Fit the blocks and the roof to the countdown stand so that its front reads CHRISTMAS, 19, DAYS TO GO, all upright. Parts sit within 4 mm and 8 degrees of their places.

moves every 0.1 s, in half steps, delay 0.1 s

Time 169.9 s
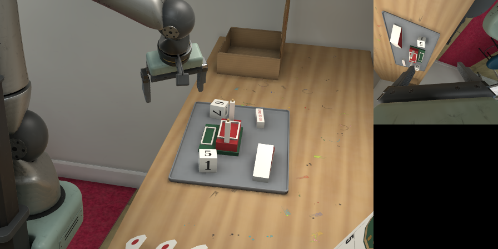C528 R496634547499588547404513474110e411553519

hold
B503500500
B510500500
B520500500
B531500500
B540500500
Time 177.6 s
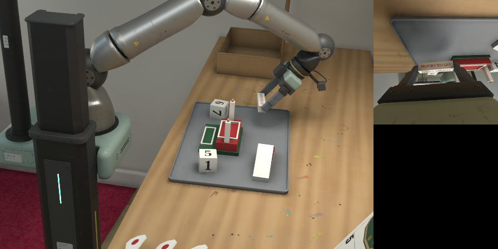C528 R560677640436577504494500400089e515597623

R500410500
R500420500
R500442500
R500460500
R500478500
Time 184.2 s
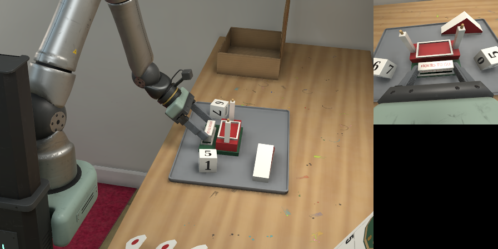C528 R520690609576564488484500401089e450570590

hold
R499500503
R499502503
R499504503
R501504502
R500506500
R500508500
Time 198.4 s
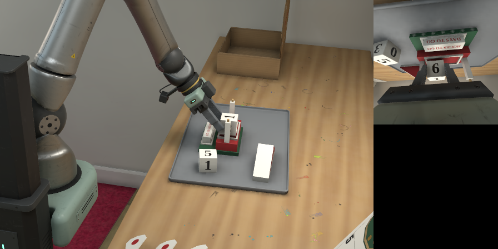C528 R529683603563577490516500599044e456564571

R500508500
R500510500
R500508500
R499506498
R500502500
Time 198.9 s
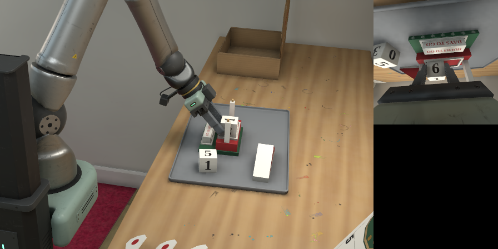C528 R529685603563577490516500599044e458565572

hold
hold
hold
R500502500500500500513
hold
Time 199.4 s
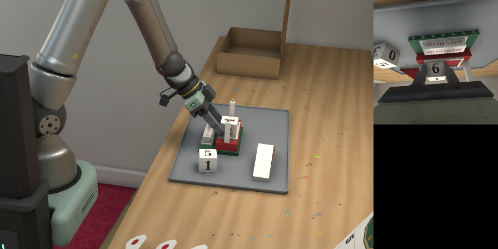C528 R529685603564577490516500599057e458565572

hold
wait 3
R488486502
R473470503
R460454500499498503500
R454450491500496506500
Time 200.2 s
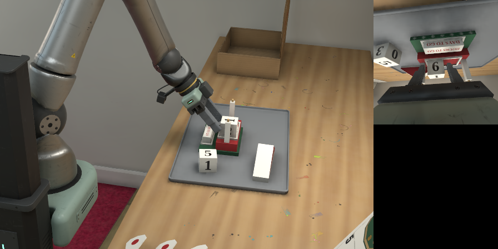C528 R525680603563577490516500599057e451561568

R458468464500494513500
R468492433500490519500
R481514417502486523500
R487526415502486525514
R493528420502488523500
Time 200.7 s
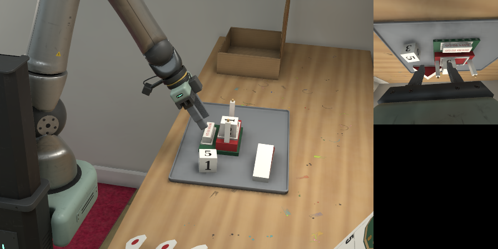C528 R516677588551586496506501600058e441556555

R494524430501490521500
R494518447500492517500
R495512463500492511500
R497506480
R499504492499498503500
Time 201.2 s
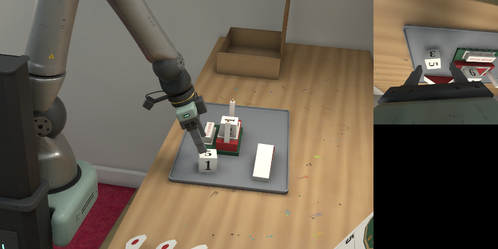C528 R515682573538592501498500600071e442555550

R499502498
hold
hold
hold
R506516500
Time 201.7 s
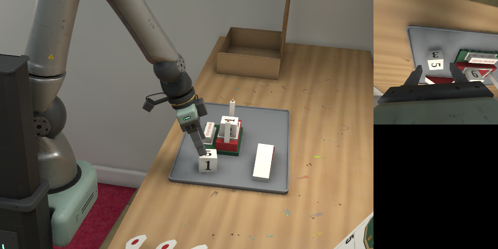C528 R515682572537593500498501600071e443555550

R513532500500502500500
R517538500
R515536499
R511526500
R507516502
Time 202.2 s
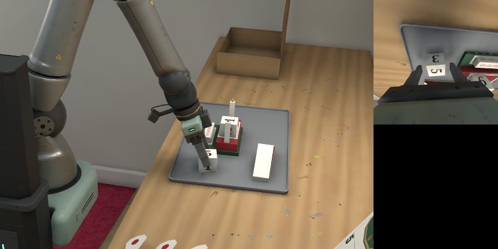C528 R518691572537593500498500600071e453559556

hold
hold
hold
R500500500500500500460
R500500500500500500460
R500500500500500500460
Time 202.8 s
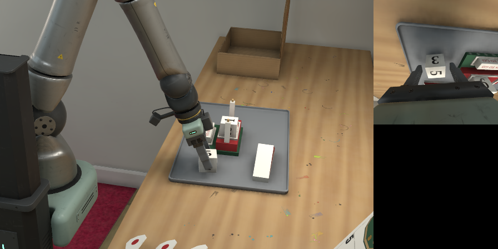C528 R519692572537593500498501600053e453559557

R500500500500500500460
R500500500500500500490
R500500500500500500490
R500500500500500500490
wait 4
R501480502500502500500
R498460507500508500500
R495454515500518500500
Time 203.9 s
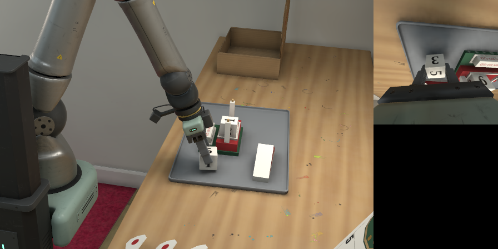C528 R519687573537593499501500600044e450558553

R492458526500526500500
R489462529500532500500
R488464532500536500500
R489466534500536500500
R489468534500536500500
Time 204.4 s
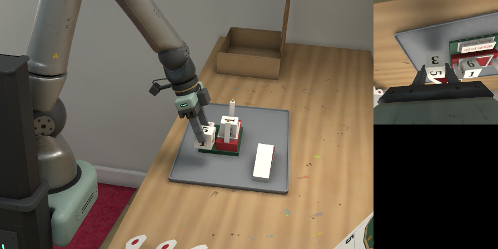C528 R516677581535593488532500595044e443556555

R490468531500536500500
R492468532500536500500
R496472531500536500500
R498474530500536500500
R503476531500536500500
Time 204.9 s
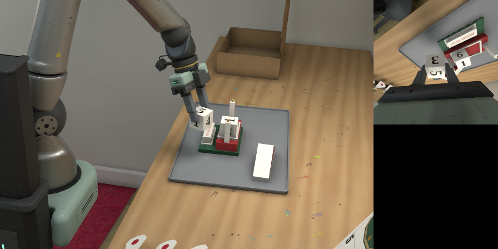C528 R514668590529593476563500578044e443556558

R507478531500536500500
R513482529500534500500e531512516
R514484529500536500500
R518486527500536500500
R521488529500534500500
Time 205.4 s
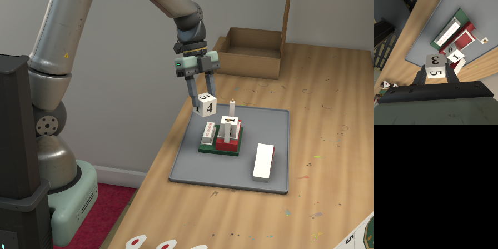C528 R517663598519593468586500551044e451560564

R526490527500536500500
R529492528500536500500
R533494527500536500500
R535498526500536500500
R537504527500536500500
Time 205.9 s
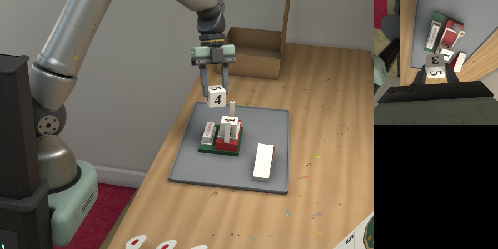C528 R525661606507593463598500518044e462567572

R535510528500536500500
R533520528500534500500
R535534526500532500500
R526554518500526500500
R515566512502516499500
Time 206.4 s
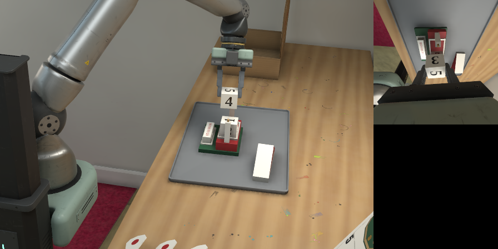C528 R534669613494593463599501487044e475579581

R506556506501506497500
R503540501
R500524500500500500500
R499514498
R500508500
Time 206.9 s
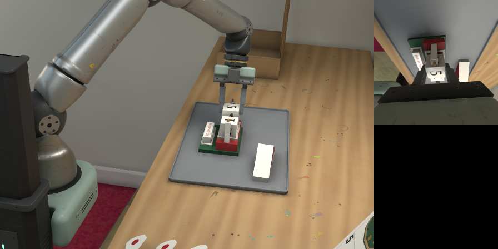C528 R535679614494593463599500484044e478583584

R500506500
R500504500
R500502500
R500502500
hold
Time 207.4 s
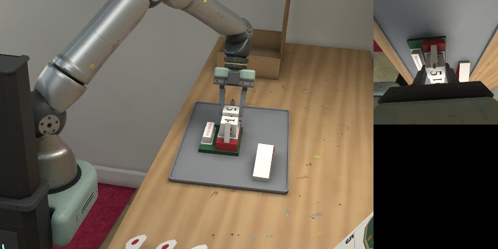C528 R535681614494593463599500484044e478583584

hold
hold
R499500496
R498502494
R499504496
R501506497
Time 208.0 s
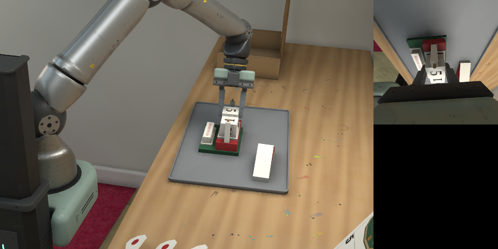C528 R535681613494593463599500484044e478583583

R502508499
R500508500
R500506500
R500504500
hold
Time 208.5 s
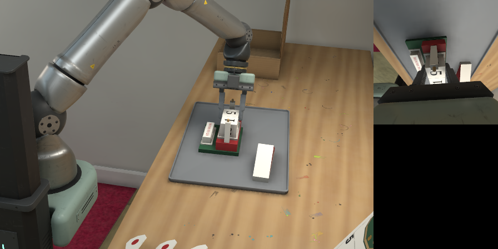C528 R535683613494593463599500484044e479584584

hold
R500502500500500500513
hold
hold
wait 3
R501482508
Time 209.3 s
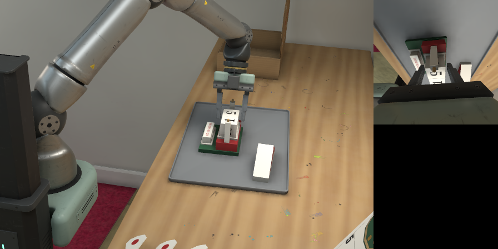C528 R535683613494593463599500484057e479584584

R503462516
R504442522502500499500
R506428523504500499500
R512420511512500498500
R518424496522502496500
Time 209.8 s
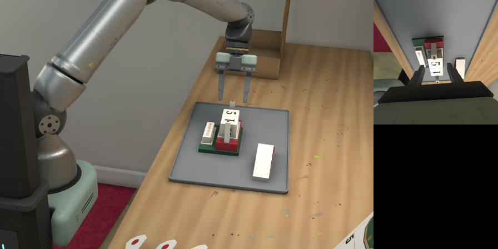C528 R537667618495594468599500484057e475579582

R520446472530502494500
R521474457531502493500
R522494448533502492500
R520508444533502492500
R518516443534502494500
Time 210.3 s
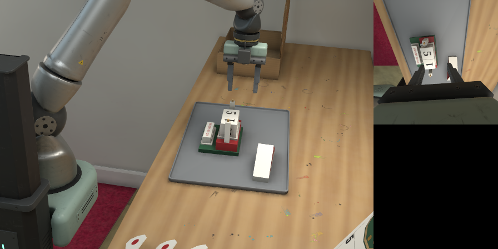C528 R543660606501600497598499482057e469569564

R518520443534502494509e493484432
R520524442533502492500
R520528442533502492500
R520532442534502494500
R520536442536502494500
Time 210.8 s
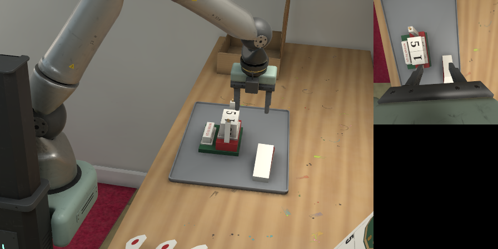C528 R548667590507595530598499480066e470567546

R520540442535502492500
R518542443533502492500
R517538445530502494500
R517534452528502494500
R513526464522502496500
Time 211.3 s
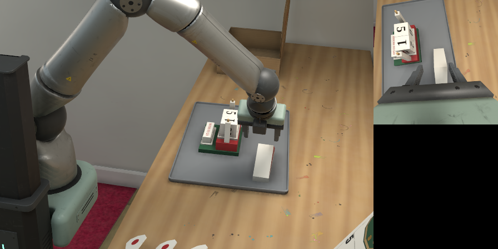C528 R553678574514581557597499477066e477573525

R508518474514500497500
R502510489508500497500
R501506496
hold
R500500500
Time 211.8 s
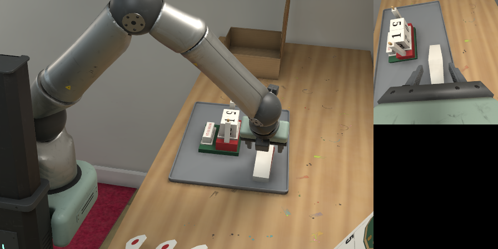C528 R554681571515577562597500477066e478577518

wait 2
R504514511
R505528521
R507532525
R505528526
R505522520
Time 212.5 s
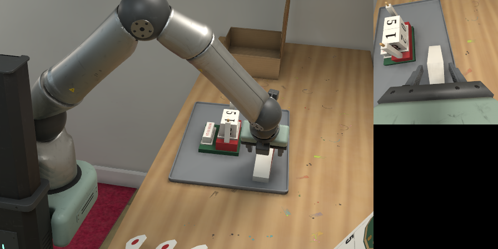C528 R555687576515577562597500477066e483581519

R504514511
hold
hold
R498500501501498502460
R498500501501498502460
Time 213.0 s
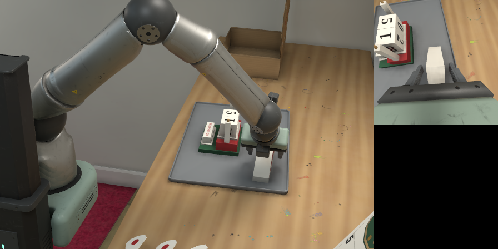C528 R556689578514577562597500477048e485582520

R502500499500500500460
R502500499499500498490
R500500500500500500490
R500500500500500500490
R500500500
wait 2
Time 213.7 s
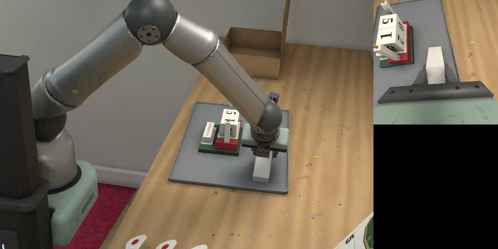C528 R556689577514577562597500478040e485582519

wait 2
R500480500
R500456500500502500500
R501432502500506500500
R503418503502510499500
R506420506502522499500
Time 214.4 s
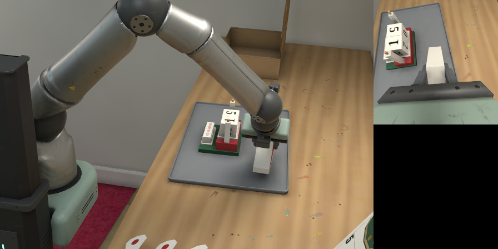C528 R556678578516577562597500474040e477574523

R510434509500532500500
R511452513500536500500
R512468511500536500500
R512478511500536500500
R512482511500538500500
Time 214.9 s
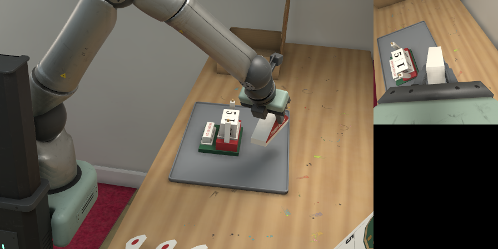C528 R559663580535577554584500446040e466565532

R510486509500538500500
R512490509500536500500
R510494509500536500500
R510494509500536500500
R507496508500536500500
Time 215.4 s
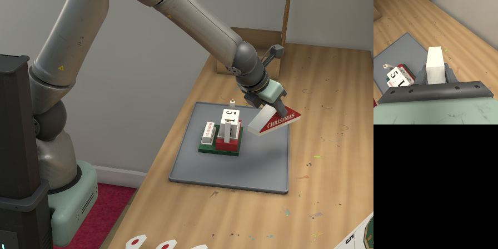C528 R562660583552577538559500419040e461562542

R507498508498536501500
R505498509498534501500
R505496509500534500500
R502496506500532500500e483502565
R501498508499530498500
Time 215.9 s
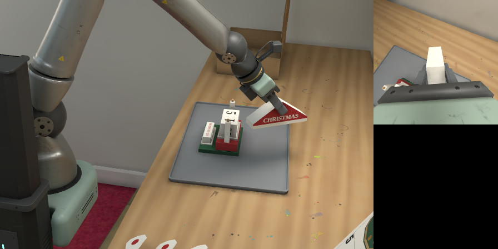C528 R564660585561577519530501404040e456561560

R500500506500532500500e479510578
R499498509500536500500
R497496510500538500500e473522592
R495496510500538500500
R494498508500538500500
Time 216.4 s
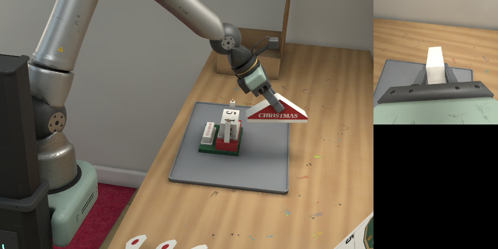C528 R563659588564577499497501400040e449566583

R491498512499536498500
R491498512499538498500
R489498510500538500500
R487498511498536501500
R484498510500536500500
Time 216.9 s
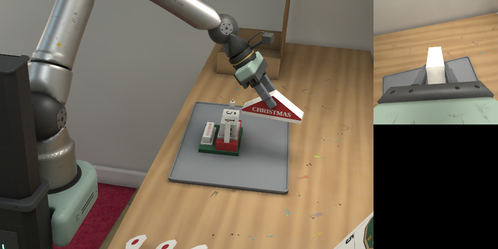C528 R561658590559577476462500408040e442578605

R483498512500538500500
R481498513500538500500
R479498514500536500500
R477498512498536501500
R477498512498536501500
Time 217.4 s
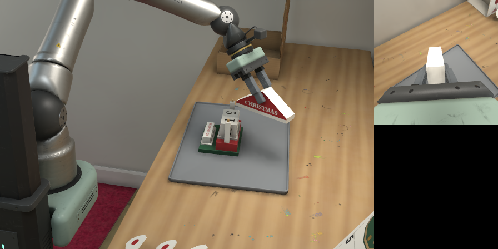C528 R555658594547577456432500427040e440591618

R475500513500536500500
R473498514500538500500
R474498516500538500500
R473498514500536500500
R471498514500536500500
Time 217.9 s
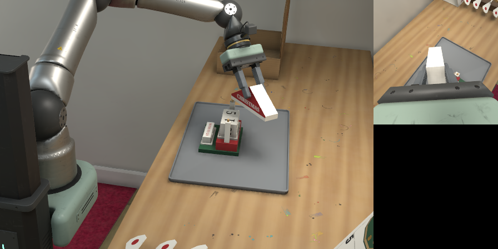C528 R548657598528577442410500456040e442601624

R472498516501538502500
R472498516501538502500
R472498516500536500500
R473496518500536500500
R472498516500536500500
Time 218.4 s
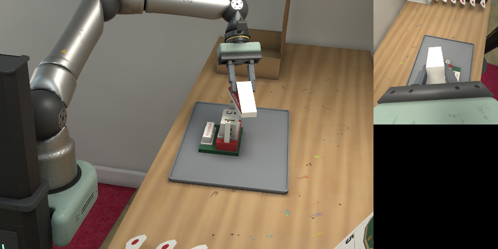C528 R540657603506577436400500490040e447607626

R475500513500532500500
R479504514500526500500
R486512509501518502500
R493518505501510502500
R498516501
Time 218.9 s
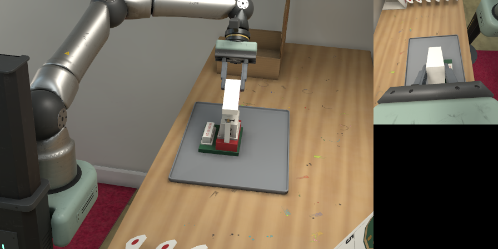C528 R534658606490577437401500515040e451611626

R500512500
R500508500e496512506
R499506503e498510505
R499504503
hold
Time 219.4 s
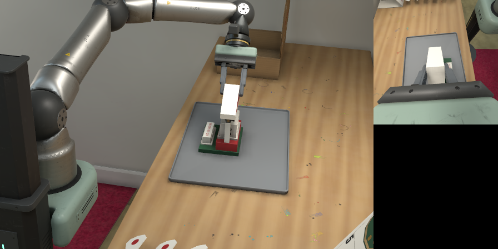C528 R534661606489577437401500516040e451613627

R502502499
hold
R500500500
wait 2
R499500498
R499502498
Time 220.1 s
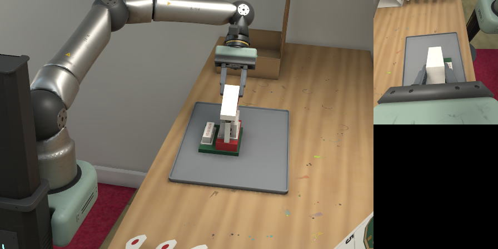C528 R534662606490577437401500516040e451613627

R500504500
R500508500
R500510500
R500512500
R500512500
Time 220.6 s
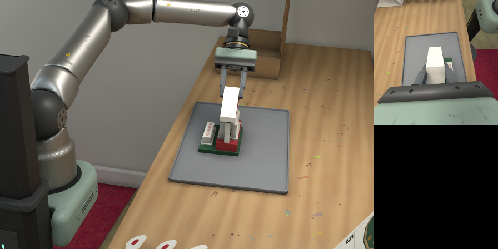C528 R534664606490577437401500516040e451614628

R498506501
R498504501
hold
hold
R500504500500502500512
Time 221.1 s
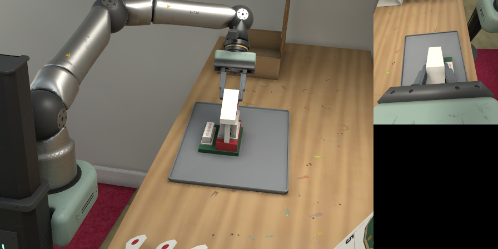C528 R534665606490577437401500516040e451614628

hold
hold
hold
R499492504
R501476510
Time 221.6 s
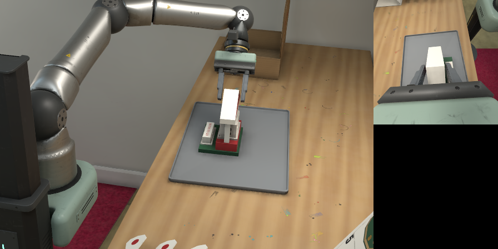C528 R534665607489577437401500517052e451614628

R502458516
R498444524
R481442530
R457452528
R435468525
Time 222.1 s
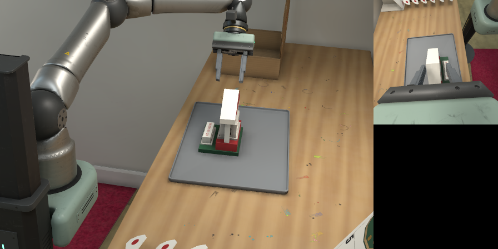C528 R529651613490577437401500516052e448608626

R422486519
R421498515500500500540e421488511
R426500513500500500540e429492508
R440500511501500502540
R458500507501500502540
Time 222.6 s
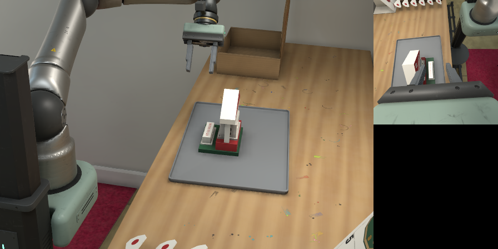C528 R509649617490577437401500516052e428604628

R474500505498500501540
R486500503498500501540
R496500499500500500537
R500500500
hold
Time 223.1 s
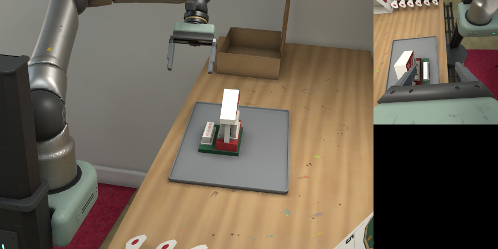C528 R505649618490577437401500516110e425603628

hold
hold
hold
hold
hold
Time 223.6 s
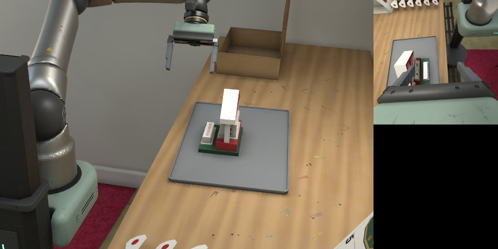C528 R505649618490577437401500516110e425603628

hold
hold
hold
hold
hold
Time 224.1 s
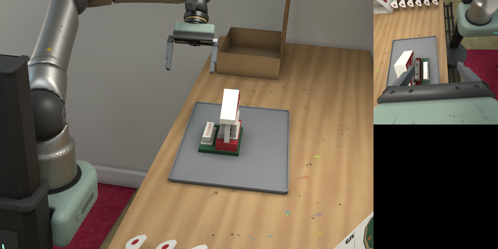C528 R505649618490577437401500516110e425603628

done
